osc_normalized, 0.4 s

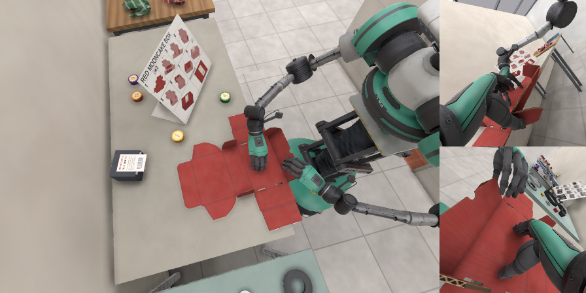R 505 -6 795, 3 3 -100, -2 100 3, 96, tips 15 -11 123, 21 104 125, 4 103 125, -13 105 121, -28 102 103. L 391 91 831, 37 -56 -74, -38 63 -67, 81, tips 13 4 124, 21 -92 126, 4 -92 125, -12 -93 122, -27 -94 107. Base. Camera 717 283 1639, -6 -40 -91, -98 22 -3

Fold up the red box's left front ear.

[0.001, -0.002, -0.005, 0.000, 0.000, 0.000, -1.00, 0.000, 0.000, 0.000, 0.000, 0.000, 0.000, 0.000, 0.000, 0.000, 0.000, 0.000, 0.000, 0.000, 0.000, 0.000, 0.211, -0.016, 0.183, 0.000, 0.000, 0.000, -0.47, 0.010, -0.028, 0.008, 0.000, 0.000, 0.000, 0.000, 0.000, 0.000, 0.000, 0.000, 0.000, 0.000, 0.000, 0.000, 0.000, 0.000, 0.000]
